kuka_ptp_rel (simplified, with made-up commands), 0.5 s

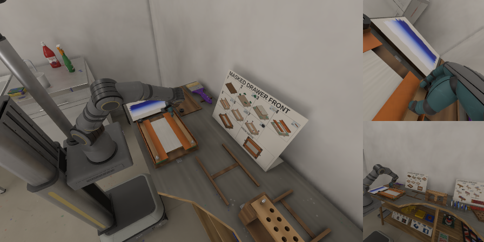R joints 45 35 49 101 14 54 -99, 462 61 66, 0 0 -100, 4 100 0, 21, tips 13 14 104, 13 59 105, 6 37 62. Torso joints 513. Base. Camera 233 -615 703, 28 65 -71, 89 -45 -5

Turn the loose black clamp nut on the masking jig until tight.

PTP_REL {A1 -7.18, A2 6.84, A3 -3.74, A4 -11.83, A5 -3.81, A6 3.38, A7 3.58}
GRIP(24.4)
SET_index({index_x -0.5, index_y 3.0, index_z 0.8})
SET_base({forward -0.4, left 0.0, turn_left 0.04})
